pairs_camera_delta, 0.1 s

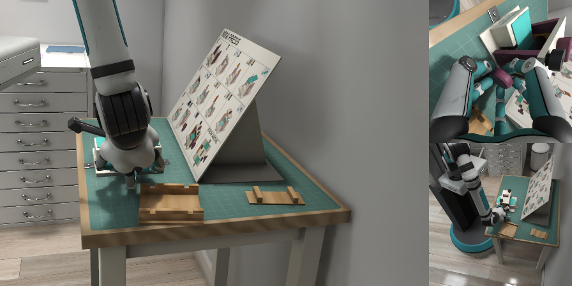R -162 39 908, -11 35 93, 93 -28 22, 40, tips 0 -28 146, 23 -8 144, 16 22 146, -17 22 146, -21 -8 143. Base. Camera 411, 7 -93 -35

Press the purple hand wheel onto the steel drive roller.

position x=+0 y=+2 z=-4 rotation rx=+0.0 ry=+0.0 rz=+0.0 grip=-15 thumb thumb_x=+0 thumb_y=+8 thumb_z=-3 index index_x=-8 index_y=+0 index_z=-3 middle middle_x=-4 middle_y=-5 middle_z=-2 ring ring_x=+6 ring_y=-6 ring_z=-3 little little_x=+8 little_y=+0 little_z=-4 | base forward=+0 left=+0 turn_left=+0.0
